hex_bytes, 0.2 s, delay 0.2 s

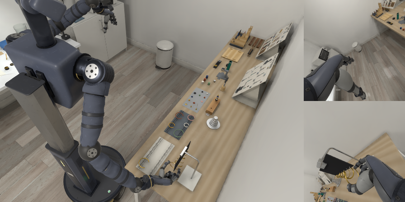R 144 1021 443, 57 0 82, 80 22 -56, 34, tips 13 12 124, 15 79 125, 6 44 65, -10 43 57, -22 42 52. L -248 623 1187, 0 100 0, -43 0 -90, 96, tips 15 12 123, 21 -106 124, 4 -106 125, -13 -107 122, -28 -104 102. Base. Camera 1945, 2 74 67, 100 -3 0

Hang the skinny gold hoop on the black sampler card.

81181A8077F882A837CDE800800800800800800800800800800800800800800800800800800800800800000800800800800800800800800800800800800800800800800800800
